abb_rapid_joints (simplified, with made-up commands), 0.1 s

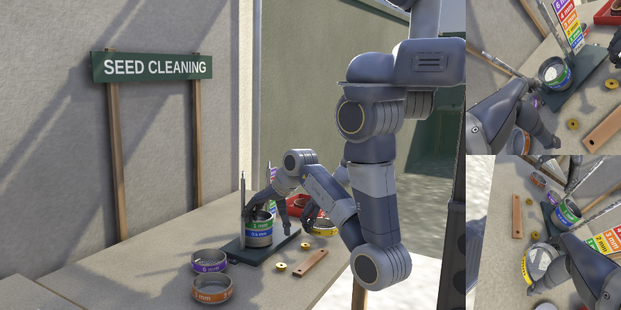R joints 68 83 -145 116 15 -14 45, 308 -174 50, 0 0 -100, 58 81 0, 96, tips 16 -9 124, 21 105 124, 4 103 125, -13 100 122, -28 104 102. L joints -23 -7 -2 125 -6 -81 8, 369 80 127, 1 1 -100, -96 27 0, 96, tips 15 19 119, 21 -112 120, 4 -113 122, -13 -114 118, -28 -111 98. Torso joints 610. Base. Camera -139 1008 561, 55 -81 -21, -83 -56 0
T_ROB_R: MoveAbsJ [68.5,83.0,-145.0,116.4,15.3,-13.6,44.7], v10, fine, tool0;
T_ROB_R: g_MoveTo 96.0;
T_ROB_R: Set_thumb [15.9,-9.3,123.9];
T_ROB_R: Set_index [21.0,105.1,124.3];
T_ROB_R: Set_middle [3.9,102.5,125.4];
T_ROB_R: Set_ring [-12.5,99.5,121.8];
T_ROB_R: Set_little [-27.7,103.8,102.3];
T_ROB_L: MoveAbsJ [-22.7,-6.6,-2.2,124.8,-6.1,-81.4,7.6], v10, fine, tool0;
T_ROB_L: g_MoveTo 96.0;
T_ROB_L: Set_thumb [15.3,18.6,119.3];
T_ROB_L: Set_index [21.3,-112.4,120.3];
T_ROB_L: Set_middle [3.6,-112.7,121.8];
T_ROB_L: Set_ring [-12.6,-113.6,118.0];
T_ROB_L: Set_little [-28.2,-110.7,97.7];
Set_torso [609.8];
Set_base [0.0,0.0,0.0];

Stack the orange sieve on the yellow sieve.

T_ROB_R: MoveAbsJ [67.9,83.8,-139.7,123.3,18.4,-23.1,48.2], v300, fine, tool0;
T_ROB_R: g_MoveTo 84.6;
T_ROB_R: Set_thumb [15.3,32.4,126.3];
T_ROB_R: Set_index [20.1,83.6,129.2];
T_ROB_R: Set_middle [4.9,87.0,125.4];
T_ROB_R: Set_ring [-11.7,94.0,122.6];
T_ROB_R: Set_little [-27.7,104.9,101.3];
T_ROB_L: MoveAbsJ [-16.1,-9.2,5.8,124.2,3.6,-77.9,-4.9], v400, fine, tool0;
T_ROB_L: g_MoveTo 95.5;
T_ROB_L: Set_thumb [15.2,19.5,119.2];
T_ROB_L: Set_index [21.3,-112.9,120.7];
T_ROB_L: Set_middle [3.6,-112.7,121.7];
T_ROB_L: Set_little [-27.5,-111.2,97.5];
Set_base [-0.1,-0.2,0.0];
